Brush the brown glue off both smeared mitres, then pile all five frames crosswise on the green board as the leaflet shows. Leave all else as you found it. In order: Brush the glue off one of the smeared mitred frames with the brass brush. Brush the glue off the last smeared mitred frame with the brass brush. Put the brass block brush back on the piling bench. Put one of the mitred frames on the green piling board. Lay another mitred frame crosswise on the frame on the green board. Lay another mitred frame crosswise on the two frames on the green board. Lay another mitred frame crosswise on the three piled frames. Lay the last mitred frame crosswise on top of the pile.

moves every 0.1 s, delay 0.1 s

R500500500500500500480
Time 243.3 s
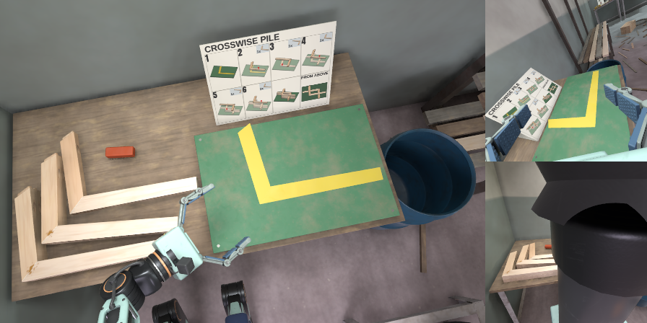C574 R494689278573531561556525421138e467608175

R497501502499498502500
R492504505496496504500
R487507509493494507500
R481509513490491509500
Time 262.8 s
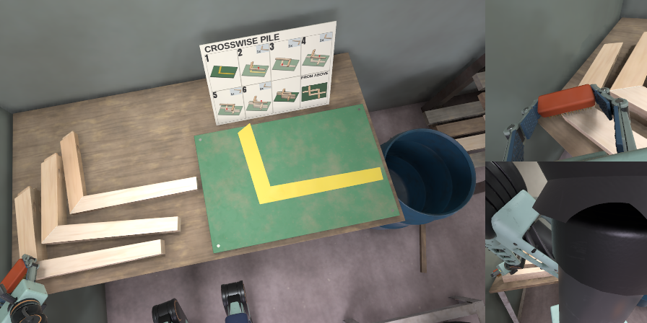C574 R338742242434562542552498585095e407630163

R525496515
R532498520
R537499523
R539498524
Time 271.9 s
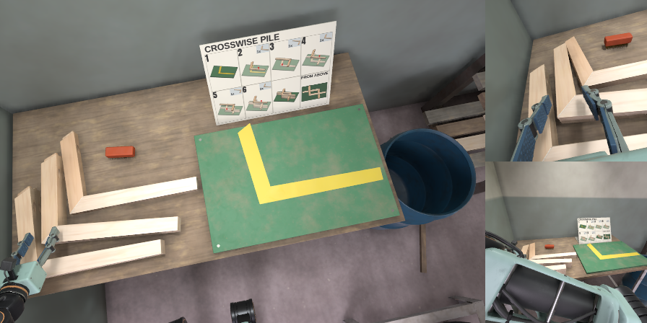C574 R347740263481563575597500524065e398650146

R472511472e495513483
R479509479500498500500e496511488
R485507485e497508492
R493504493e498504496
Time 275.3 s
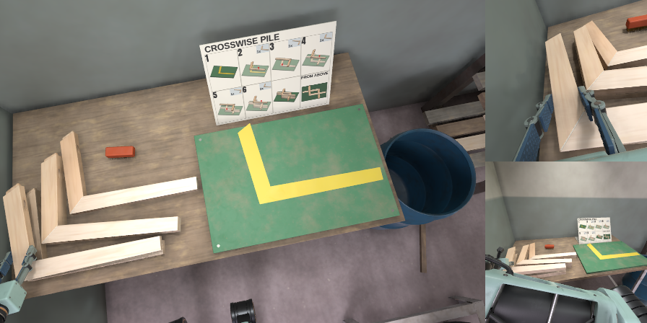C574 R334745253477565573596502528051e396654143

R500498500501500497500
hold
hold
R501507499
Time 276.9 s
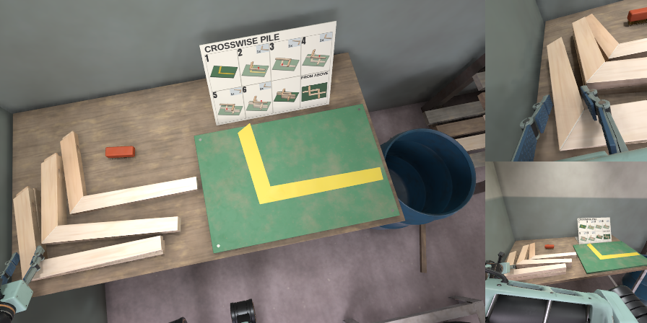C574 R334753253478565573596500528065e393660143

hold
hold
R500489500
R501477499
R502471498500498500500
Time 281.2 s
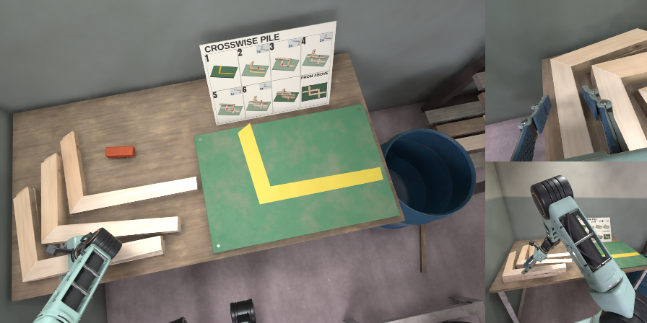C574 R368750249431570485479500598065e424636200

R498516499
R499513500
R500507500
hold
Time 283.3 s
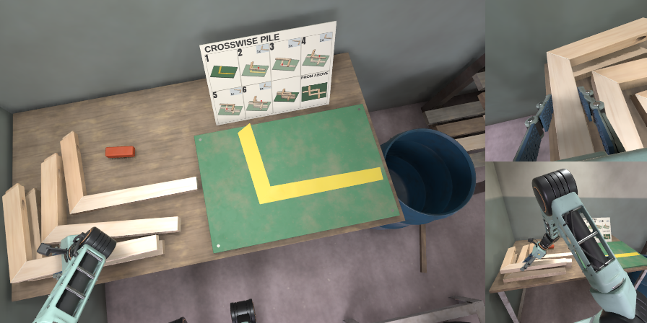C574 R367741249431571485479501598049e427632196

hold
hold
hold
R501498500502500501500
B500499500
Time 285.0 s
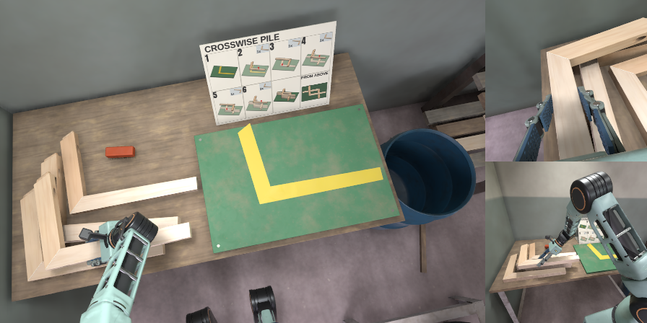C574 R396740259430570485479500598049e457632206

B503466500
B502469499
B502472500
B502476500
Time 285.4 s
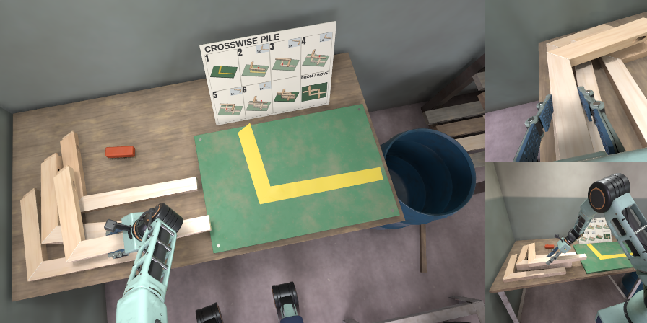C574 R409740264430570485479500598049e470632211

B502480500
B501484500
B501490500
B500495500
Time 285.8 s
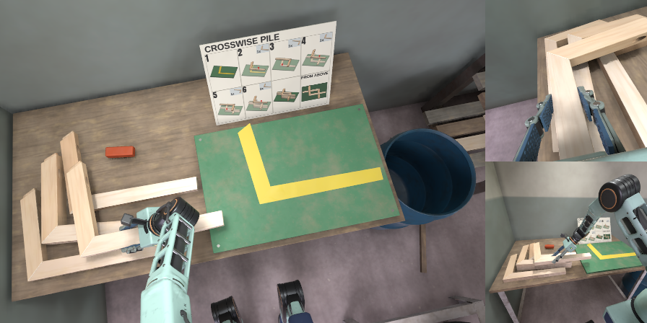C574 R418740267430570485479500598049e477632214

hold
B500499500
B500498500
B500497500
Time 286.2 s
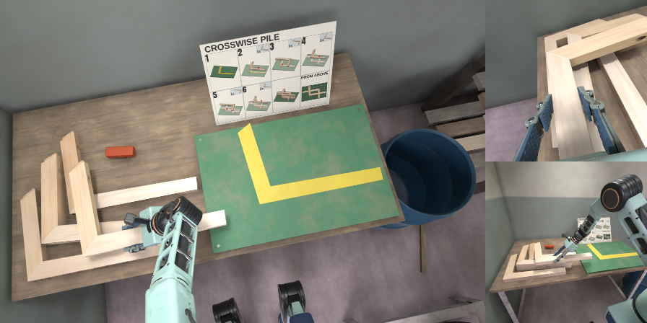C574 R418740267431570485479500598049e478632214

B500496500
B501495500
B501495500
B501494500
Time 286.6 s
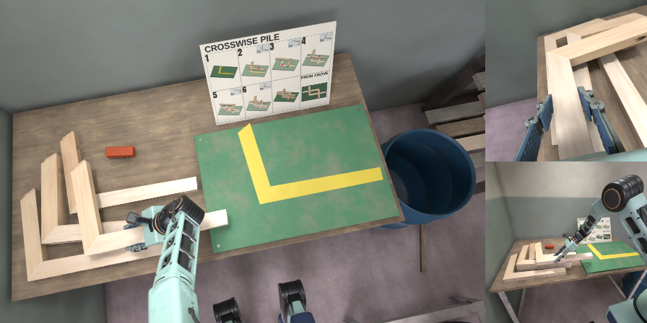C574 R420740268430570485479500598049e480632214

B500493500
B500492500
B501492500
B501491500
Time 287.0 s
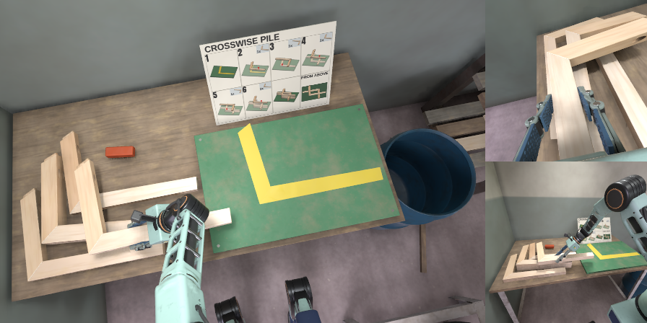C574 R423740268430570485479500598049e483632215

B501491500
B501490500
B501490500
B500490500
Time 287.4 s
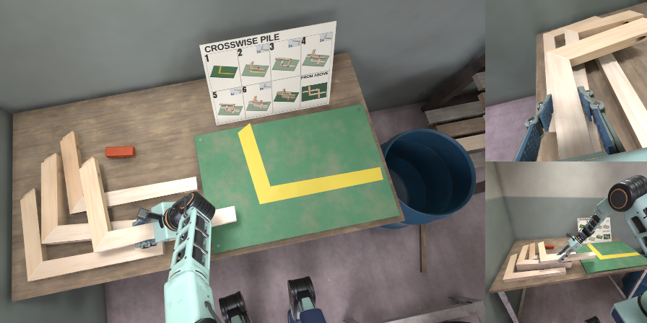C574 R427740270430570485479500598049e487632217

B500490500
B501489500
B501489500
B501490500
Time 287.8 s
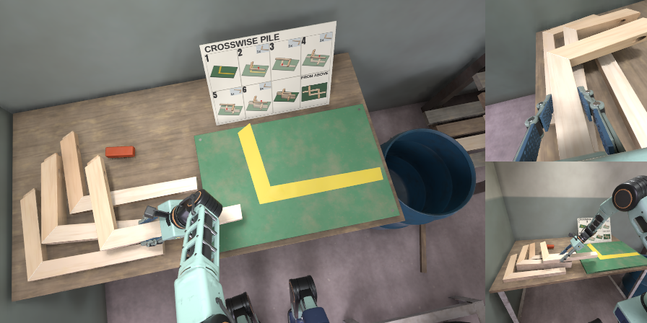C574 R431740272431570485479500598049e491632218

B501490500
B501490500
B501490500
B501490500
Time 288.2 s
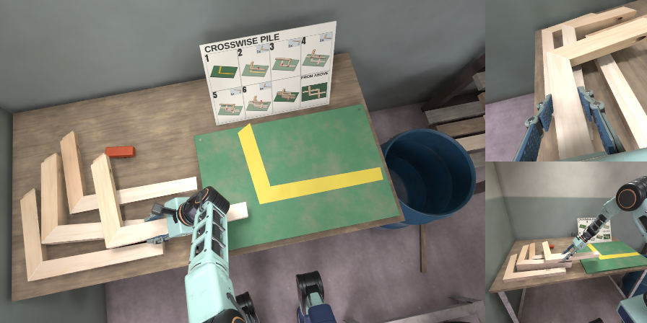C574 R435740273430570485479500598049e495632220

B501491500
B500492500
B500492500
B501493500
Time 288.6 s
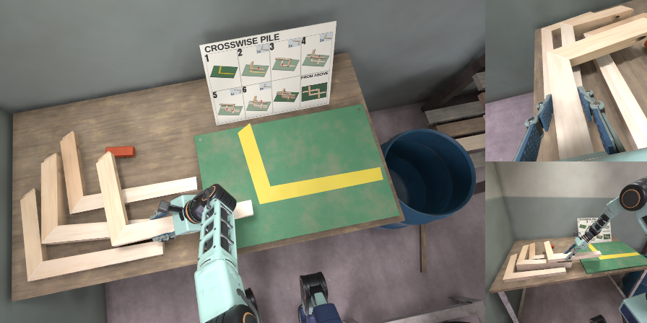C574 R439740274430570485479500598049e499632221

B501493500
B500494500
B500495500
B500496500
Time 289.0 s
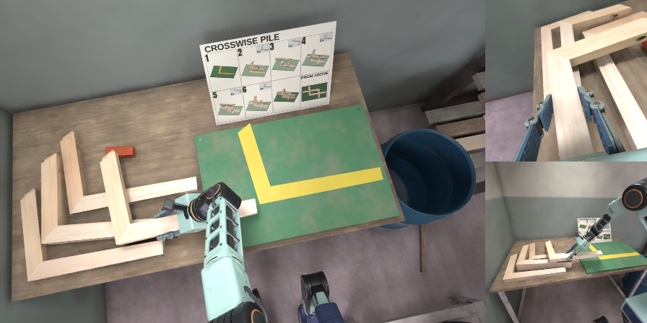C574 R442740275430570485479500598049e502632222

B501497500
B500498500
B500498500
hold
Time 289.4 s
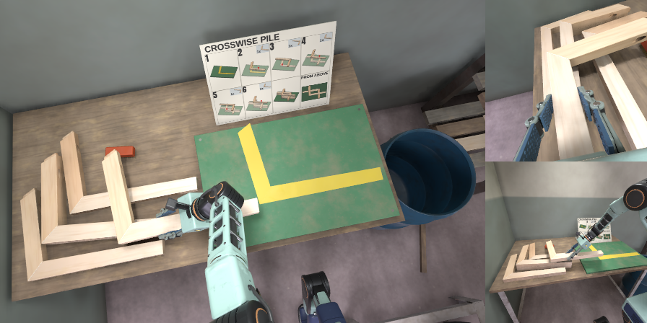C574 R443740276431570485479500598049e503632222

hold
hold
hold
hold
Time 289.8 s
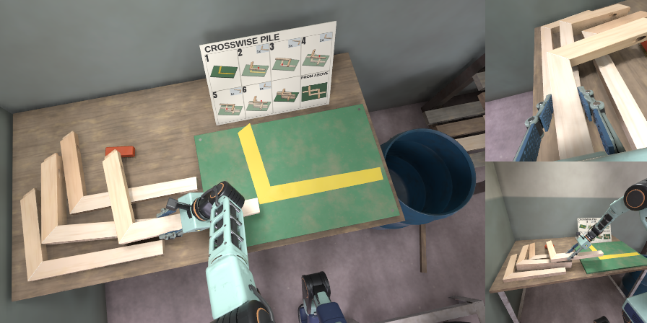C574 R443740276430570485479500598049e503632222

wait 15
R511498503
R522498507
R535498511
R542499513
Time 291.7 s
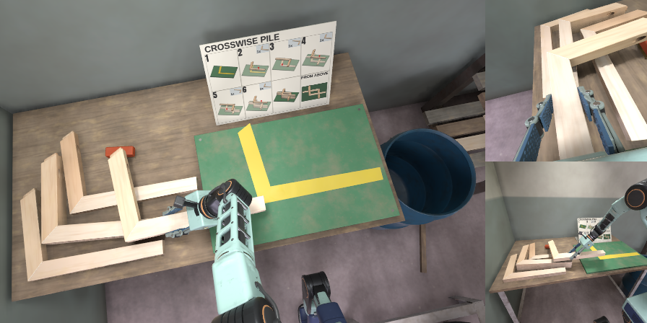C574 R454740279430570485479500598049e506631225

R547499515501501500500
R550500515e513501513
R551500515502501500500
R550502516
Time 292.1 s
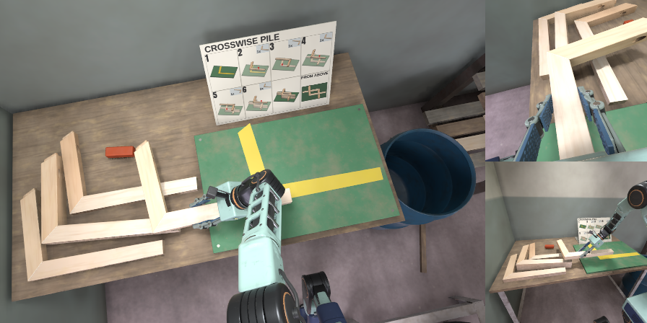C574 R473741285430570486479499598049e512632231

R550502516501501500500
R549502516
R549503516e514510521
R550503516501501500500
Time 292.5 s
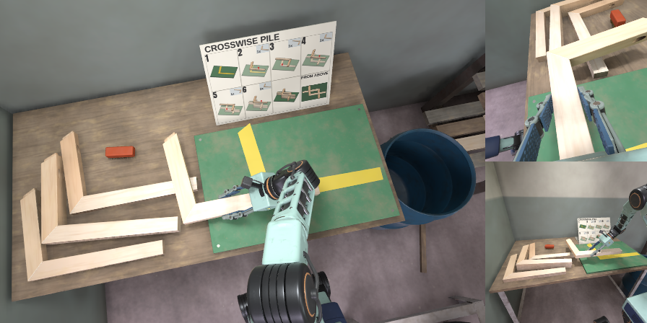C574 R495743292430570486480499598049e519635241

R549504515
R550504515
R549505516
R549506515e521517521
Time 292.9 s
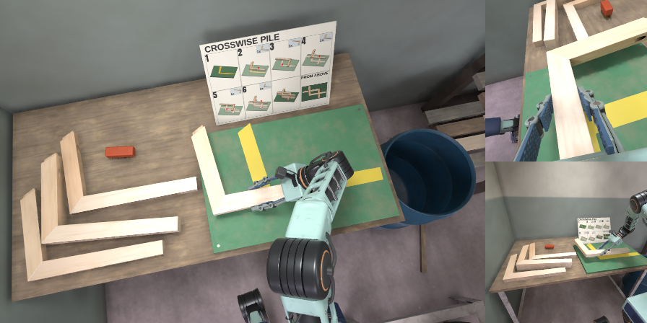C574 R517745298430570486480500598049e528641251

R548506514502502501500e521518520
R545506514e524518518
R542507513e524517516
R537508512e522516514
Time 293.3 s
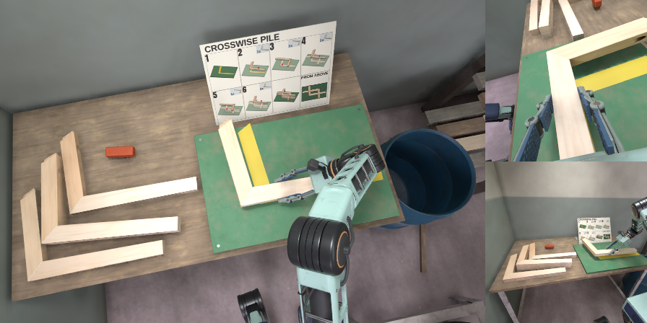C574 R540749305430570487481499598049e538650259

R529507509e518513510
R519505506e513509506
R510501503e507503502
R503499501e502499500
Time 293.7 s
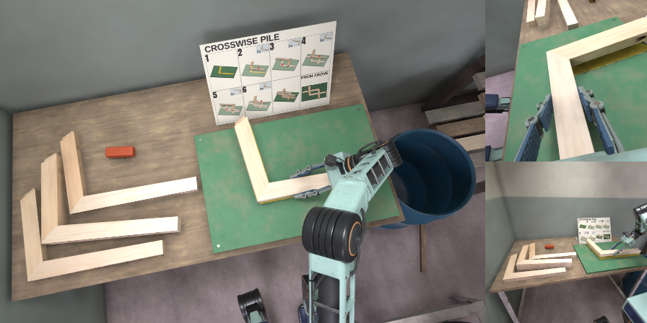C574 R547751307430570487482499598049e544655263

Re500499500
R500498500501500500500
hold
R501499500
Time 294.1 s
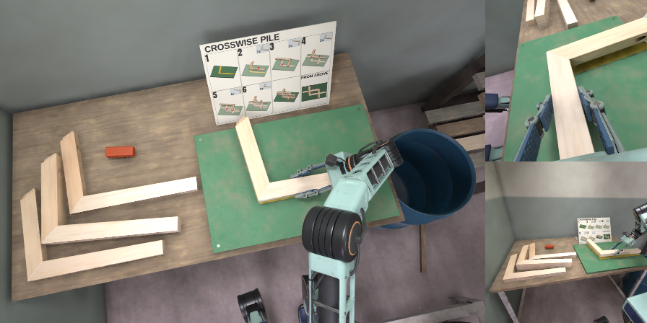C574 R547751307430571487482499598049e544655263

R503504501501500500500
R505510502501500499500
R505511502501500498500
R503509501
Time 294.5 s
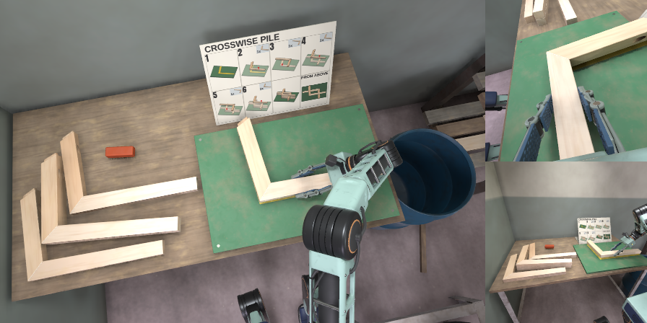C574 R548755308432572487482500598049e544657264

R502507500
R501506500
hold
R500501500
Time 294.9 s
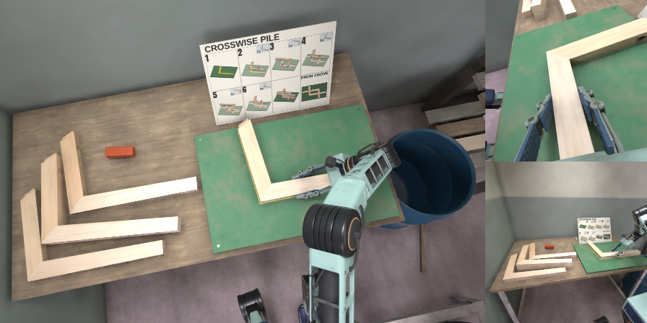C574 R549758308432572488481499598049e545659265

hold
hold
R500502500499500499516
hold
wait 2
